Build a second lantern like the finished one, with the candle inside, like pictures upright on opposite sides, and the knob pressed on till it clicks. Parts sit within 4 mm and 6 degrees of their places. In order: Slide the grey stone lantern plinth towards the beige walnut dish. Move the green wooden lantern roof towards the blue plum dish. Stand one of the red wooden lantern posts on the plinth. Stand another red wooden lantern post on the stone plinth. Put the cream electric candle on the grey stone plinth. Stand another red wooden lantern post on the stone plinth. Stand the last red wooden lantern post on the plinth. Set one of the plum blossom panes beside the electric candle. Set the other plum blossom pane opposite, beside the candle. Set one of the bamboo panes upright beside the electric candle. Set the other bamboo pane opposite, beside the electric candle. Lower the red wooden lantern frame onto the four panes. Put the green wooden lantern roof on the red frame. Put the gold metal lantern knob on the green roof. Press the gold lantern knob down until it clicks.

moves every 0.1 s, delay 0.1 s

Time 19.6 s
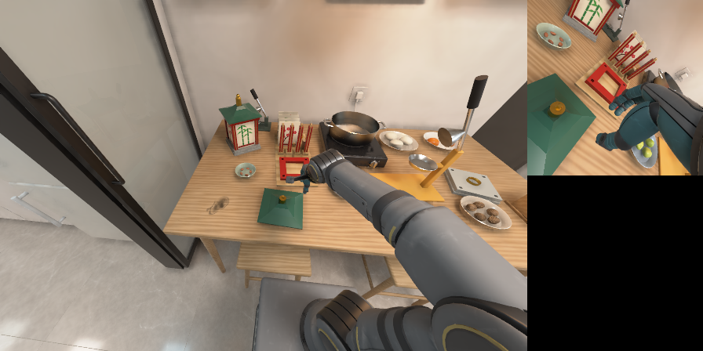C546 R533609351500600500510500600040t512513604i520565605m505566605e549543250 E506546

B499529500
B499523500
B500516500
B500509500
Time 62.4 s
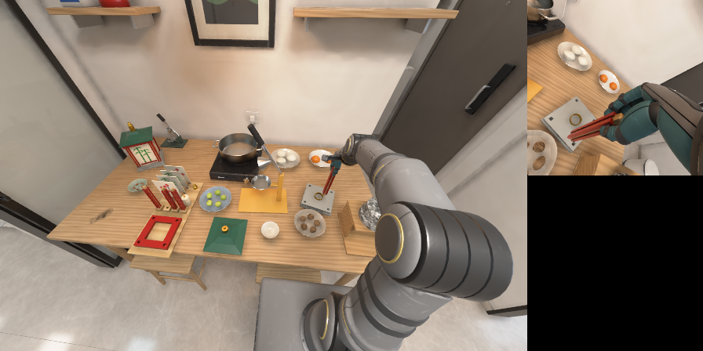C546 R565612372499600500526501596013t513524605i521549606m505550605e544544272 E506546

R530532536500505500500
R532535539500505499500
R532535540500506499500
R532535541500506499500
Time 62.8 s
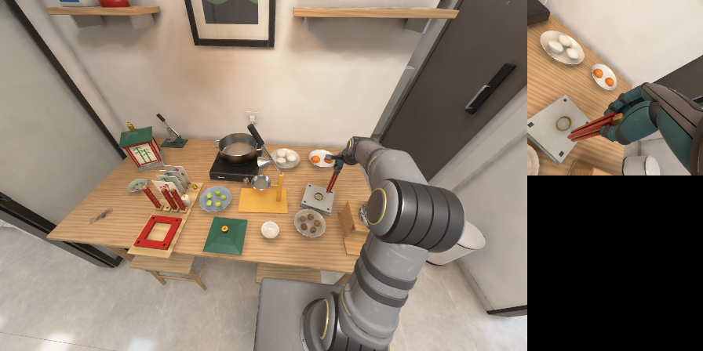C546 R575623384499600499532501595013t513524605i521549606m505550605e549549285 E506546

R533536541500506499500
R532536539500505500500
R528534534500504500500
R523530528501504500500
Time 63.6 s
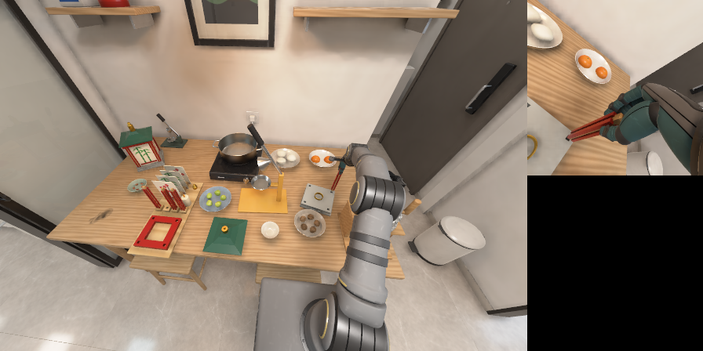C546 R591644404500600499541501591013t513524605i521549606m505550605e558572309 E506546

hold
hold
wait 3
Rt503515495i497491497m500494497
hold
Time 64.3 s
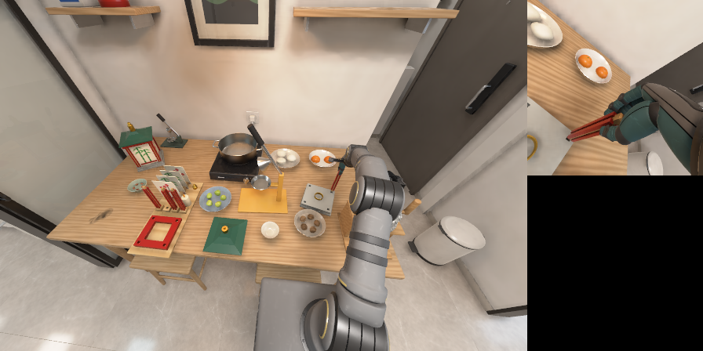C546 R591644404500600499541501591013t513524605i521549606m505550605e558572309 E506546

hold
R500504499499500499500
R500509499
R500512499
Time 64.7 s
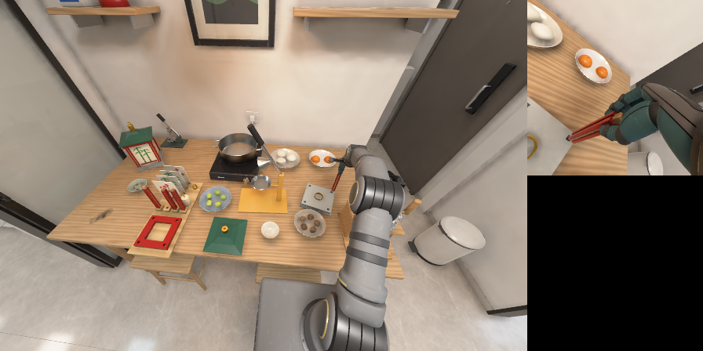C546 R591645404500600499541501591013t514525604i520550606m506550605e558572310 E506546

R500512500
R501511500
R500514500
hold
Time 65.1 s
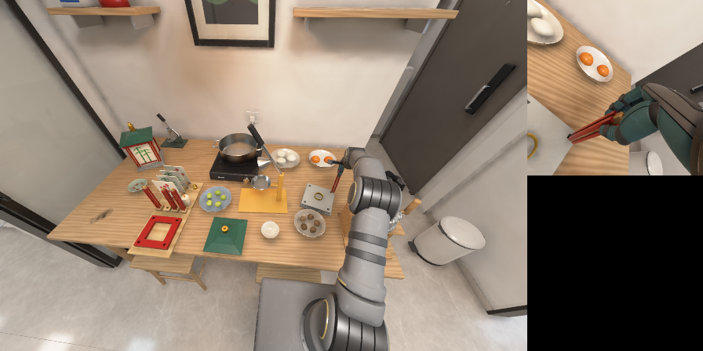C546 R591647404501600499541501591012t514525604i519550606m506550605e558574311 E506546

hold
R500506499
Rt500515496m499495499
hold
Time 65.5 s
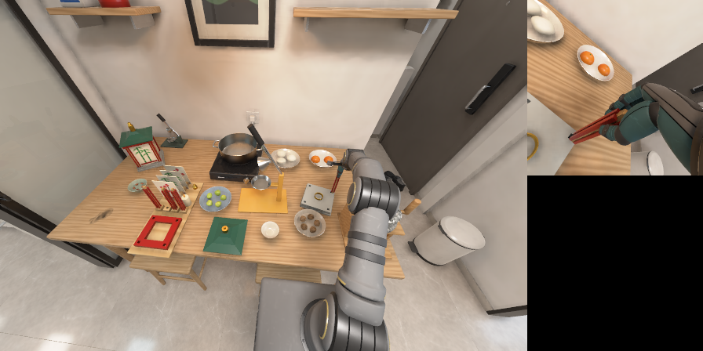C546 R591649405501600499541501591012t514525604i519550606m506550605e558574311 E506546

R501505499
R501501499
R500496499
R500492500
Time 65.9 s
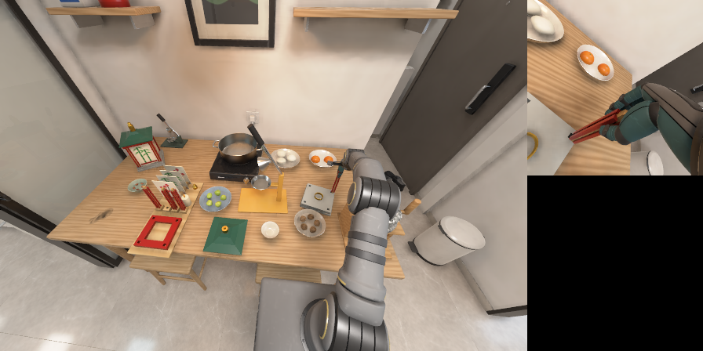C546 R591649404501600498541501591012t514525604i519550606m505550606e558574311 E506546

R500489500
hold
hold
Rt500515496i499491497m500494497
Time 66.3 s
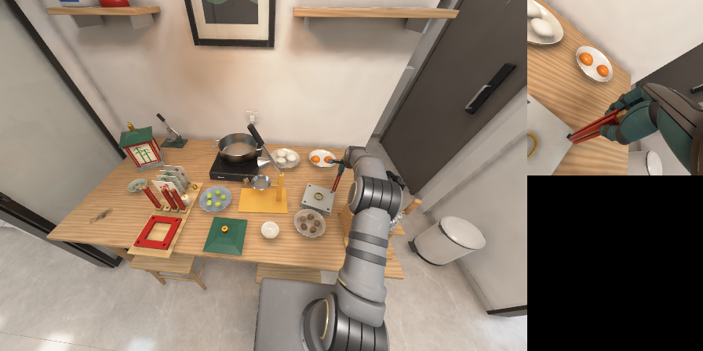C546 R591646404501600498541501591013t513525604i519550606m505550606e558573310 E506546

R500499500
hold
hold
R501500500501499501500
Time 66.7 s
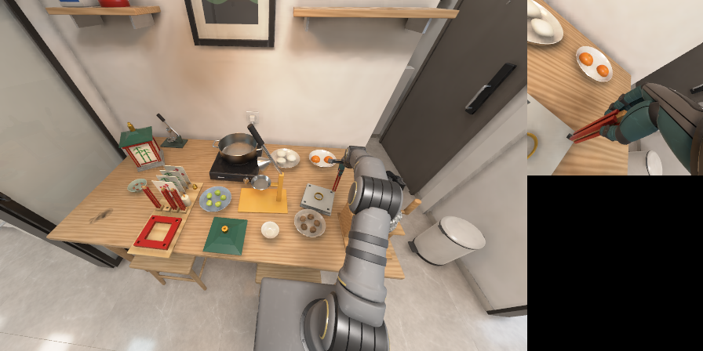C546 R591646404501600498541502591013t513525605i520549606m506550606e558573310 E506546

R501501500502498503500
R501502500503498504500
R502504500503498504500
R501507500
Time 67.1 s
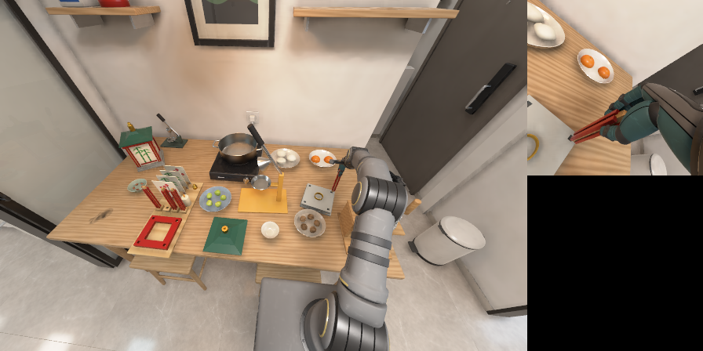C546 R591647404497600500539501592013t513525605i520549606m506550606e560573309 E506546

R501510500
R500511500
R500510500
R500507499
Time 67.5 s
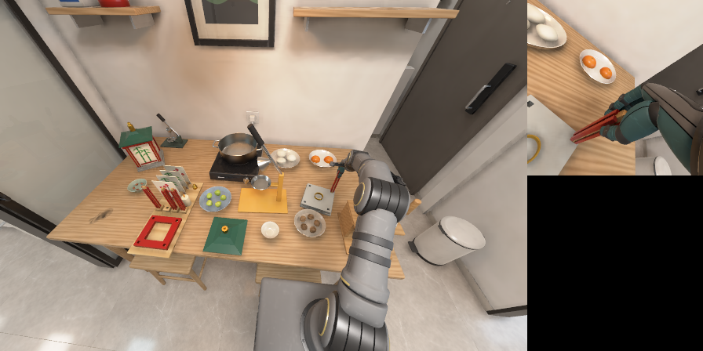C546 R591650404496600502539500592013t513525605i520549606m506550606e561574309 E506546

hold
hold
hold
Rt500511497i499494498m500495498
Rt500504499i500498499m500498499
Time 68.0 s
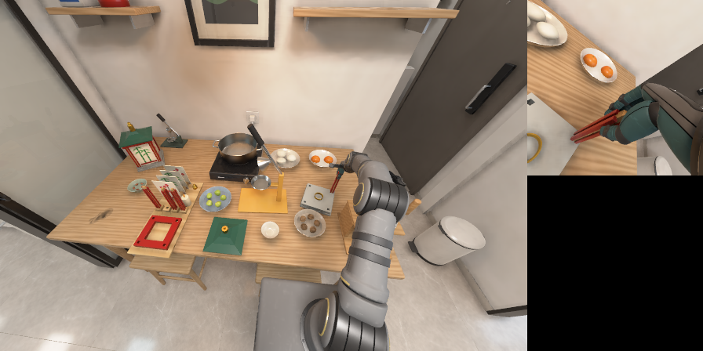C546 R591651404496600502539500592013t513525605i520549606m506550606e562575310 E506546

Rt500499500i500501500m500501500
R501499500t500499500i500501500m500501500
Rt500498500i500502500m500502500
Rt500498500i500502500m500502500
Rt500495500i500507500m500506500
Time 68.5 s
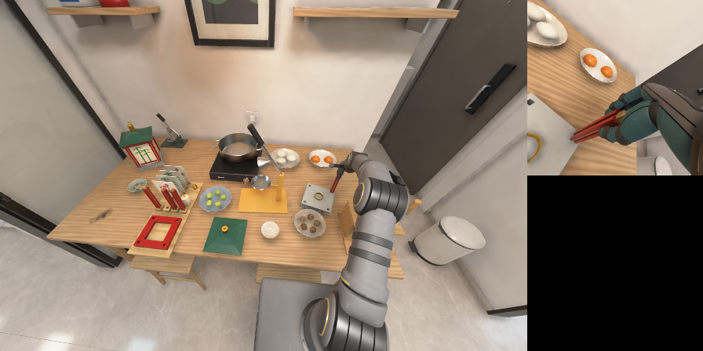C546 R591651404496600502539500592017t512522605i520551606m506552606e562575310 E506546

Rt500491500i500512500m499511500
Rt500491500i500512500m499512500
Rt500495499i500508499
Rm500504499
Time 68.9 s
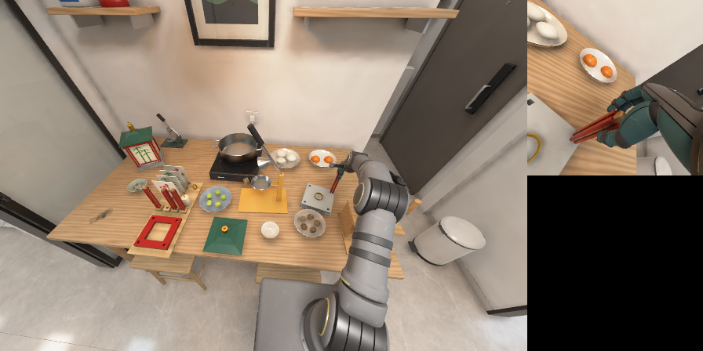C546 R591651404496600502539500592034t512515605i520562606m506562606e562575310 E506546

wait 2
R500499500
R500498500
R500497500
R500494500
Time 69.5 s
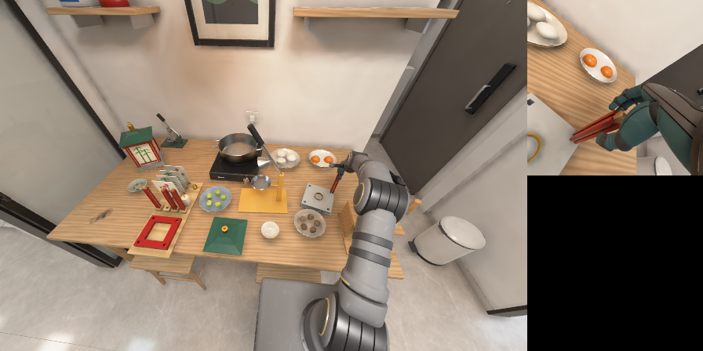C546 R591651404496600502539500592040t512513604i520565605m505566605e562575310 E506546

R500484500
R498474498
R489466492500499500500
R478466484
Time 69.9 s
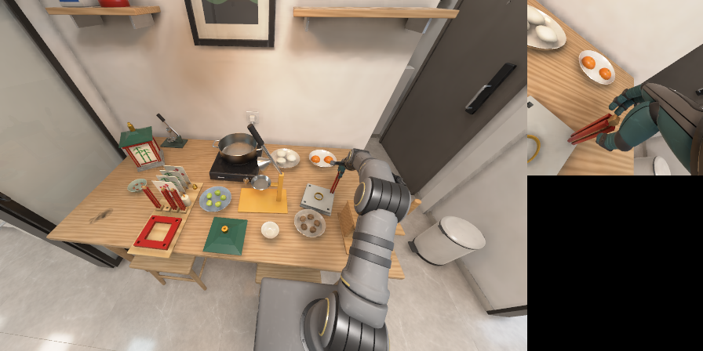C546 R591647404496600502539500592040t512513604i520565605m505566605e561573309 E506546

R465469476500497500500
R456475470499497499500
R452478466499496499500
R450479465499496500500
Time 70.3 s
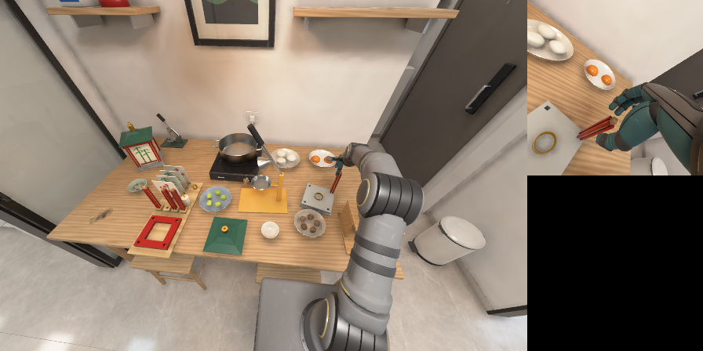C546 R581636397496600502536500593040t512513604i520565605m505566605e555561301 E506546

R451479464499496500500
R450480465499496500500
R449483465499496500500
R448487464499497500500
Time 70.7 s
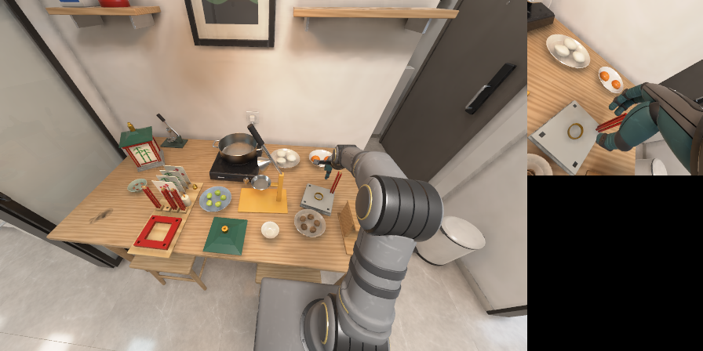C546 R564628384497600501532500595040t512513604i520565605m505566605e546550288 E506546

R448493464499496500500
R449499464499496500500
R454504467499496500500
R460507472
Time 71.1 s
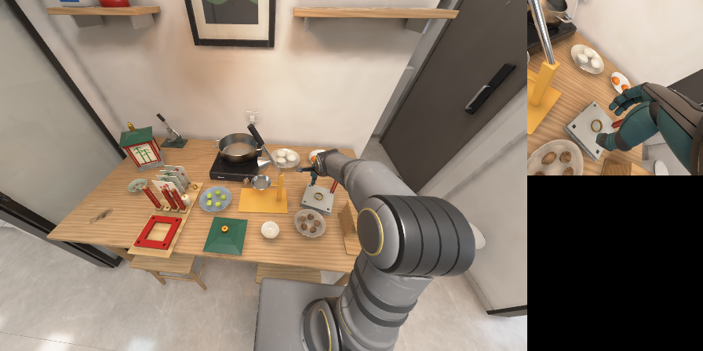C546 R545625372498600501527500596040t512513604i520565605m506566605e540544275 E506546

R471508480500498500500
R481507487
R490504494
hold
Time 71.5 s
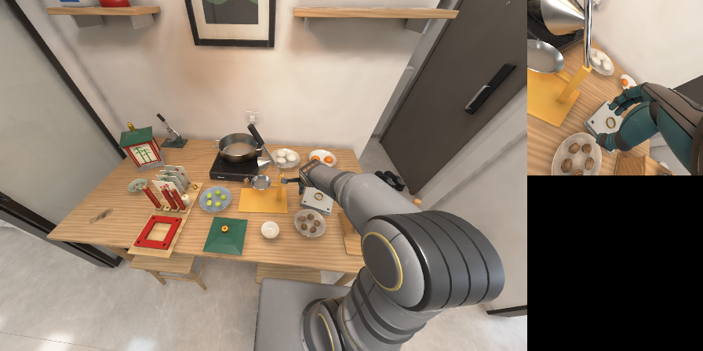C546 R534628363498600501525500597040t512513604i520565605m506566605e539543269 E506546

hold
hold
hold
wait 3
R502500501
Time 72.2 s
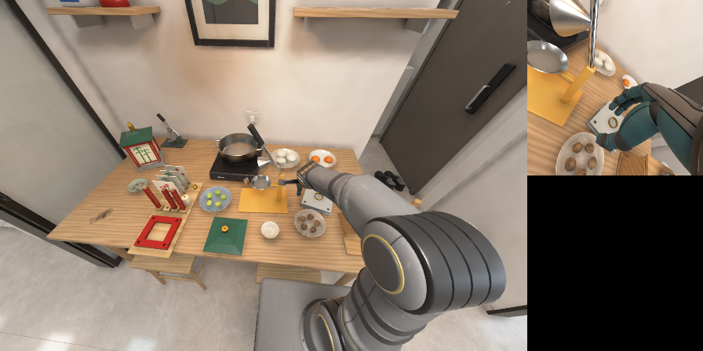C546 R532628363498600501524500597040t512513604i520565605m506566605e539543269 E506546

hold
hold
hold
R500500500
B499505500
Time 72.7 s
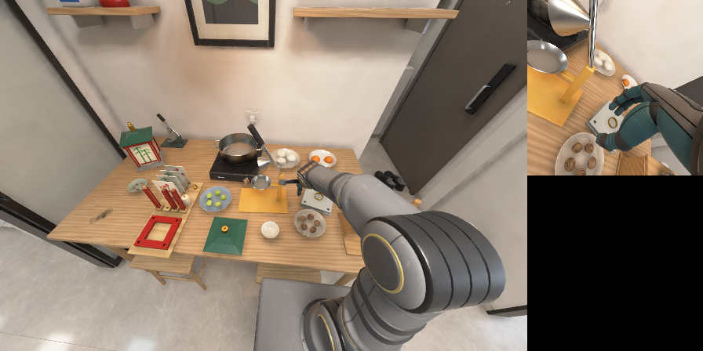C546 R533628363498600501524500597040t512513604i520565605m506566605e539543269 E506546

B498515500
B496527500
B494538499
B492547499
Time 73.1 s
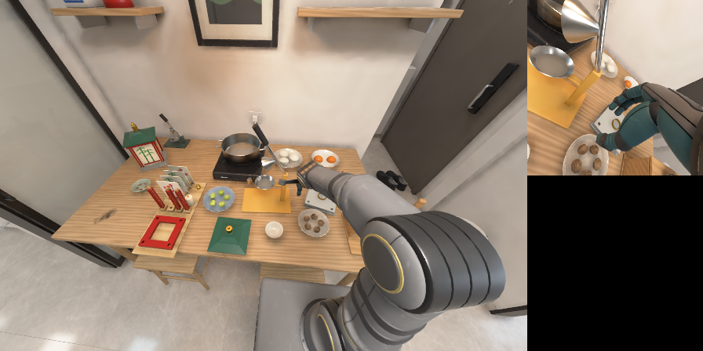C546 R532628363498600501524500597040t512513604i520565605m506566605e540543269 E506546

B491555499
B490562499
B489568499
B488572499
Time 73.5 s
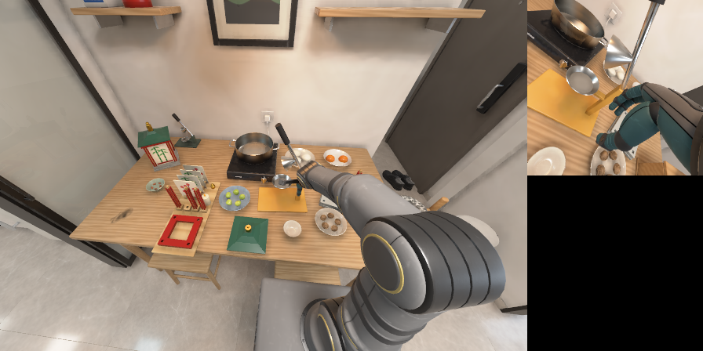C546 R532628363498600501524500597040t512513604i520565605m506566605e542543269 E506546

B488573499
B488572499
B489570499
B489566499
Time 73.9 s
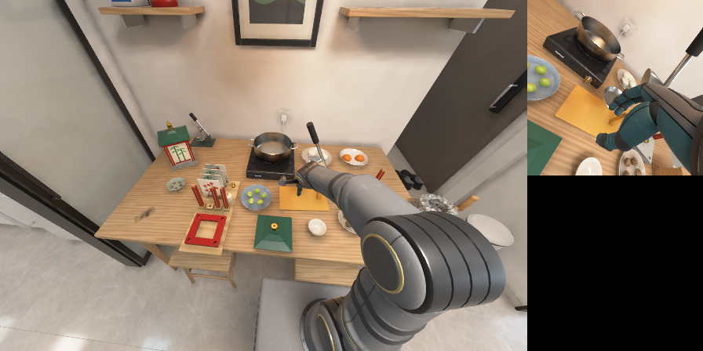C546 R533628363498600501524500597040t512513604i520565605m506566605e542543269 E506546

B490560499
B491552499
B493543499
B495533499
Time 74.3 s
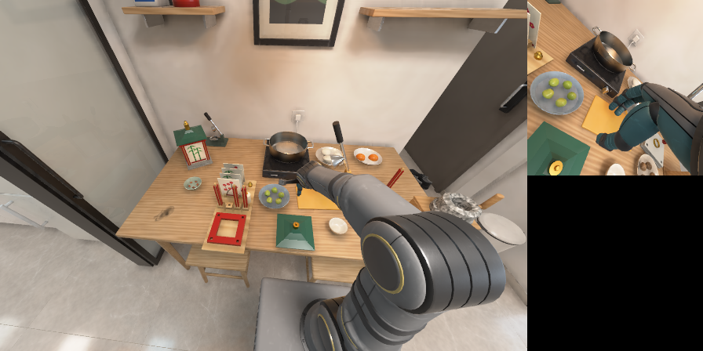C546 R533628363498600501524500597040t512513604i520565605m506566605e542543269 E506546

B497522499
B498511500
hold
hold
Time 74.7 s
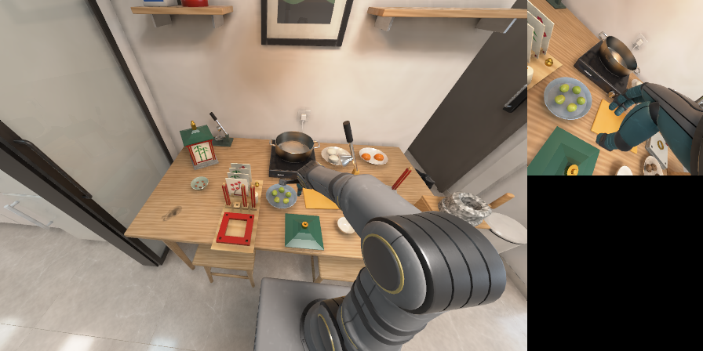C546 R533628363498600501524500597040t512513604i520565605m506566605e540543269 E506546

hold
hold
hold
hold
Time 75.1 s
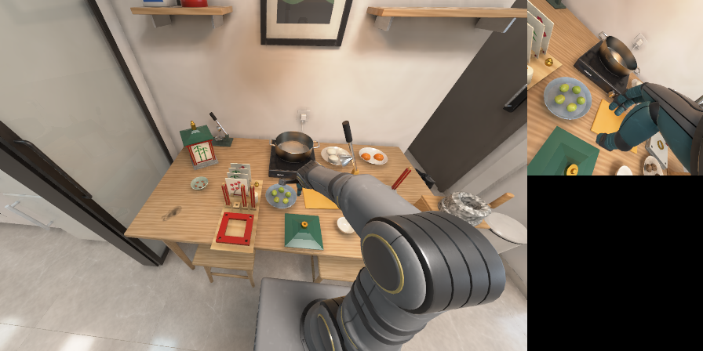C546 R533628363498600501524500597040t512513604i520565605m506566605e539543269 E506546

R495501503t501501500i500499500m500499500
R486502506500499500500m500500501
R472505511500497500500t501505500i500498500m500498500
R460507515500496499500t500502500m500498500
R450508519500495499500
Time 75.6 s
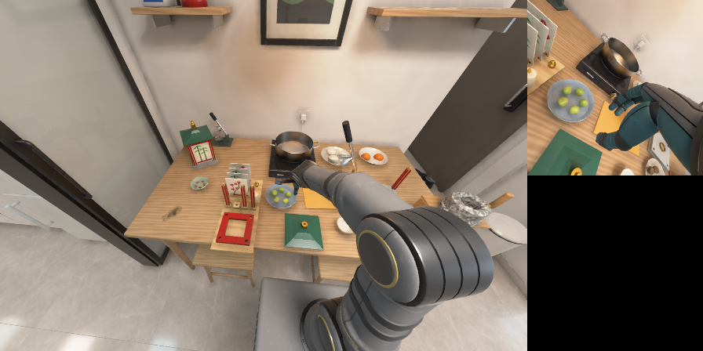C546 R528629365498600501523500597038t513515604i520564605m505566605e538544271 E506546

R445509521500495499500t500506500i500497500m500496500
R444509521500495500500t500500501i500500501m500499500
R444509521500494500500t500505500i500497500m500497500
R445509520500494500500t500498500i500499500m500499500
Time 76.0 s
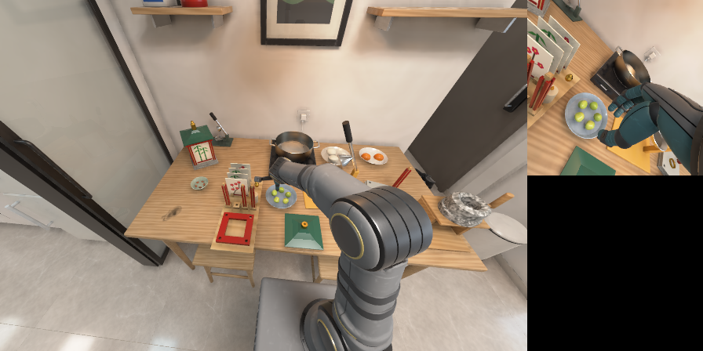C546 R510632371499600500517500598031t513519604i520562605m505562605e532547281 E506546

R447509520500495500500
R453510517500496500500
R462510514500496500500
R476511509
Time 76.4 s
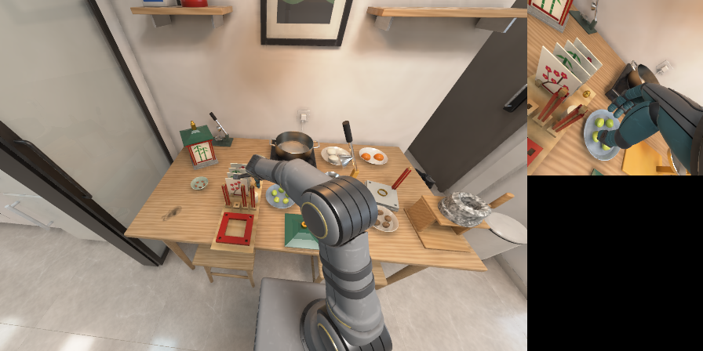C546 R491635378500600499511501599031t513517604i520561605m505561605e525553290 E506546

R488510505
R497508502
hold
hold
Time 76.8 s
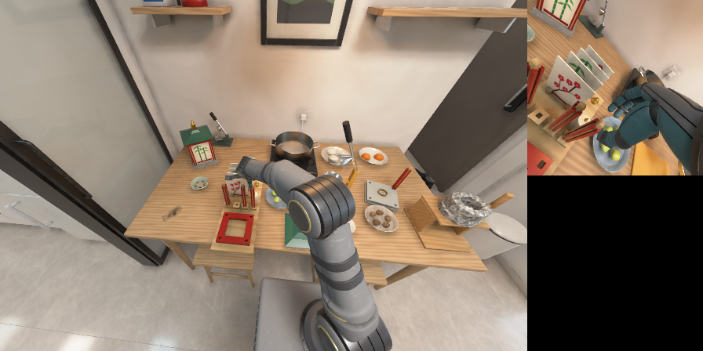C546 R484639380500600499509501600032t513517604i520561605m505561605e521557294 E506546

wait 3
R502499500
hold
hold
R501499500
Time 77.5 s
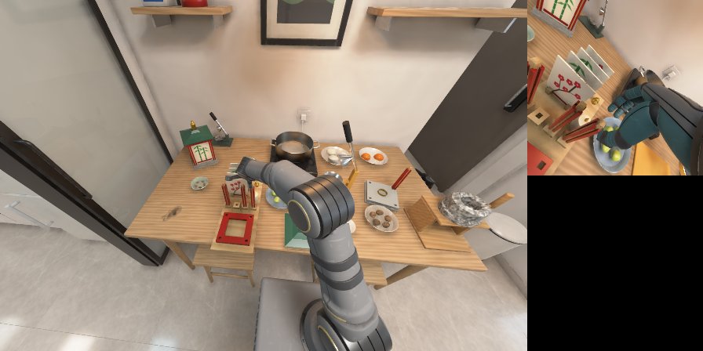C546 R484639380500600500509500600032t513517604i520561605m505561605e521557294 E506546

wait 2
R501506501
R501513502
R501524502
R501528501
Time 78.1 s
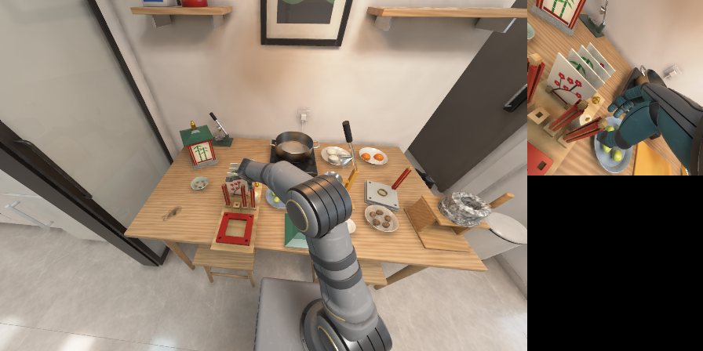C546 R484642381500600500509500600032t513517604i520561605m505561605e521558295 E506546

R501527500
R501519500501501500500
R501510500
hold
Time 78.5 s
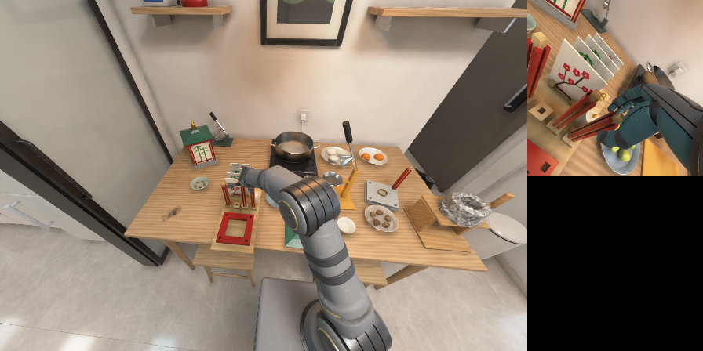C546 R485651381500600500509500600032t513517604i520561605m505561605e518561297 E506546

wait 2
Rt500502500i500497500m500497500
Rt500505500i500495500m500495500
hold
Rt500504500i500495500m500495500
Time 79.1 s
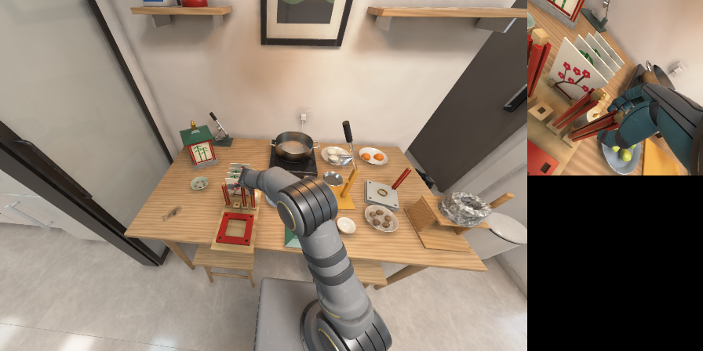C546 R484651381500600500510500600028t513518604i520559605m505559605e517561297 E506546

Rt500504500i500495500m500495500
Ri500495500m500495500
Rt500504500i500495500m500495500
Rt500504500i500495500m500495500
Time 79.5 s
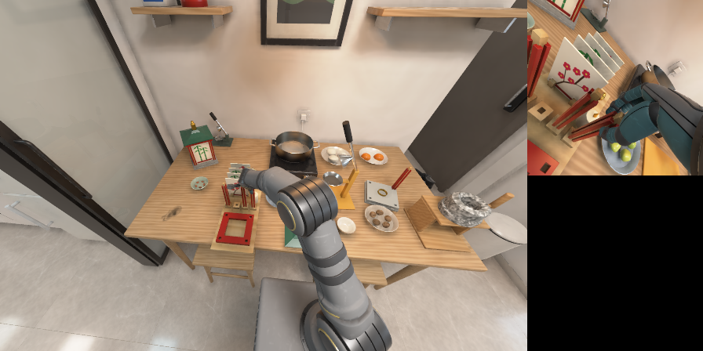C546 R484651381500600500510500600017t513523604i520553605m505553605e517561297 E506546

Rt500501500i500499500m500499500
Rt500506499i499498499m500498499
Rt501512496i499496498m500496497
Rt501514496i499494498m499494497
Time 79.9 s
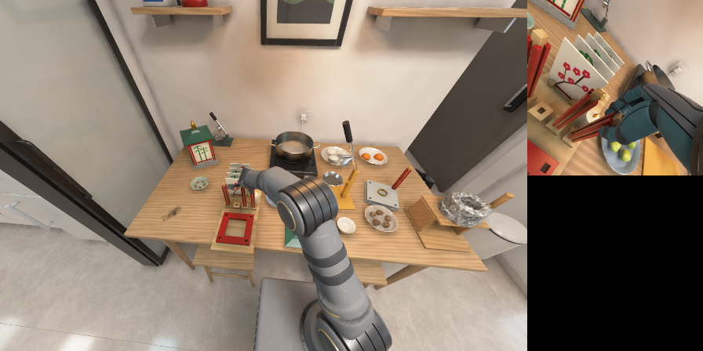C546 R484651381500600500510500600015t513524605i520551605m506551606e517561297 E506546

R501499500i499494498
R501492500t501513496i499492497m499493497
R501485500
R501481500i499492498
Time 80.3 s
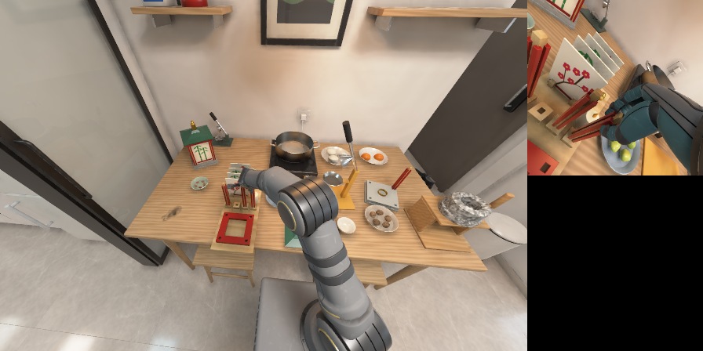C546 R485650381500600500510500600013t513525604i520551605m505550605e517561297 E506546

R501483500
R501488500
hold
hold
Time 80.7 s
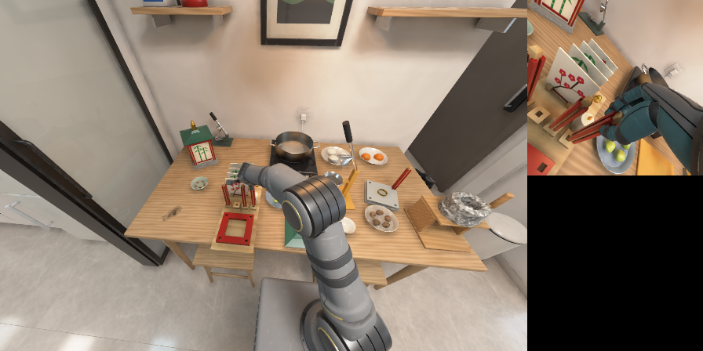C546 R485645381500600500510500600013t513525604i520550606m505550605e519559296 E506546

hold
R503494496
R505486491
R509472482
R512462475
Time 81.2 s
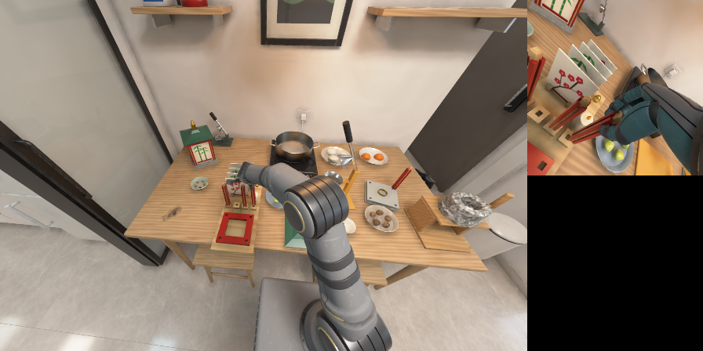C546 R485643380500600500510500600013t513525604i520550606m505550605e520557294 E506546

R514458471
R513461473
R510471480
R506480487
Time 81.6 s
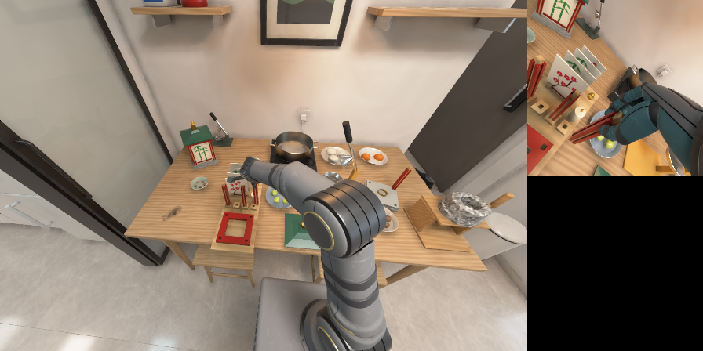C546 R489630371500600501510499600013t513525604i520550606m505550605e526549283 E506546

R504490494
hold
hold
hold
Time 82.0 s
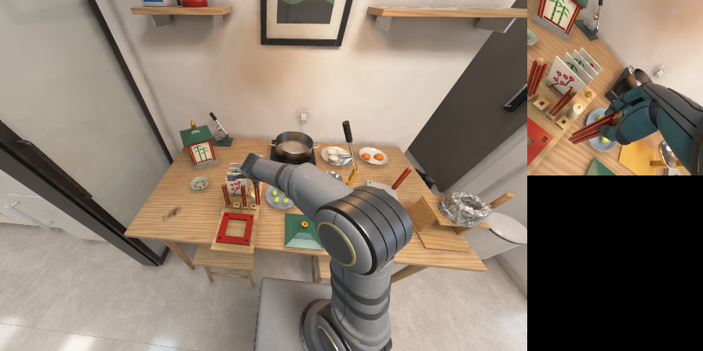C546 R491625367500600501510499600013t513525604i520550606m505550605e529547279 E506546

hold
B501495500
B502485500
B504473500
B506462500
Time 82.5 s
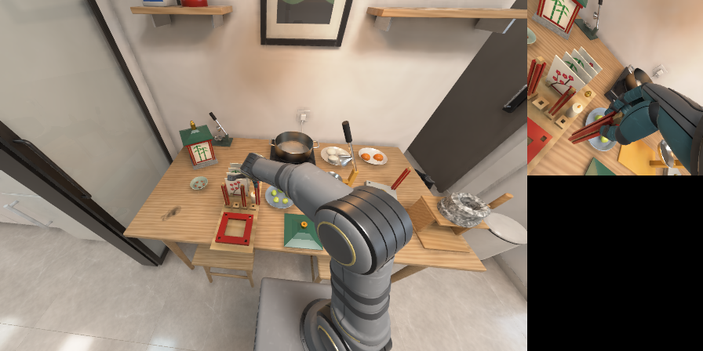C546 R491625367500600500510500600013t513525604i520550606m505550605e530547279 E506546

B508453501
B509444501
B510437501
B510432500
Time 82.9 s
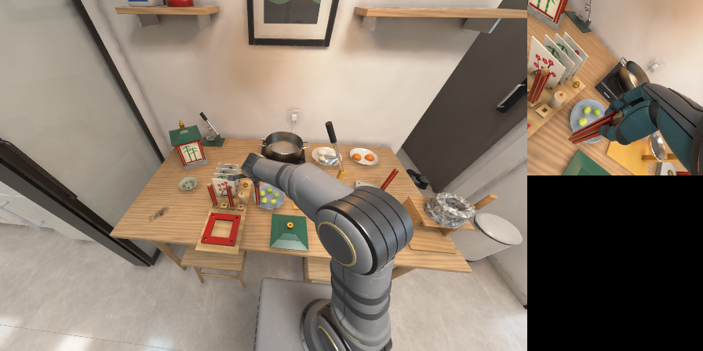C546 R491625367500600500510500600013t513525604i520550606m505550605e529547279 E506546

B511429500
B511427500
B512427501
B511429501
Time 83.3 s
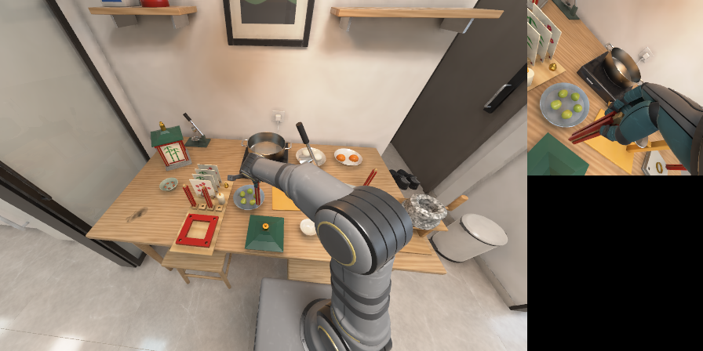C546 R491625367500600500510500600013t513525604i520550606m505550605e529547279 E506546

Rt500513496i498492497m500494498 B510433501
B509439500
B509447500
B507456500
